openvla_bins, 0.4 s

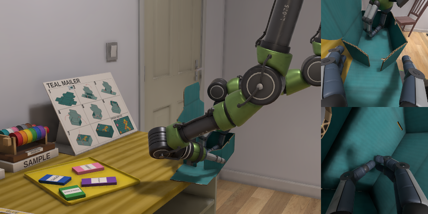R 173 166 1499, -44 90 -2, -83 -41 -39, 0, tips 0 -7 144, 12 10 146, -12 9 146. L 135 167 1358, 31 23 92, 93 15 -35, 126, tips 0 75 146, 12 -75 146, -12 -74 146. Base. Camera 478, 1 -98 -20

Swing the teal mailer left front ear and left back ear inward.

128 128 128 128 128 128 57 128 124 128 128 128 128 128 128 128 128 128 128 128 128 128 245 128 123 129 128 133 129 128 133 129 128 128 128
